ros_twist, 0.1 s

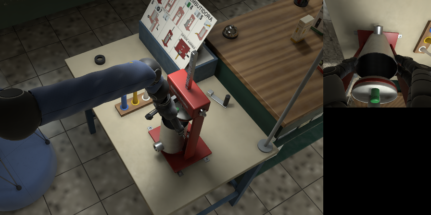R 952 -211 234, 25 14 -96, -51 86 -1, 100, tips 0 -64 177, 15 55 178, -15 61 178. Base. Camera 847 -966 1387, 5 58 -81, 100 0 5

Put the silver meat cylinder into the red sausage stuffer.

twist: {linear: {x: -0.001, y: 0.002, z: -0.003}, angular: {x: 0.00, y: 0.00, z: 0.00}}
gripper: {position: 0.086}
thumb: {thumb_x: 0.000, thumb_y: 0.000, thumb_z: 0.000}
index: {index_x: 0.000, index_y: 0.000, index_z: 0.000}
middle: {middle_x: 0.000, middle_y: 0.000, middle_z: 0.000}
cmd_vel: {linear: {x: 0.000, y: 0.000}, angular: {z: 0.00}}
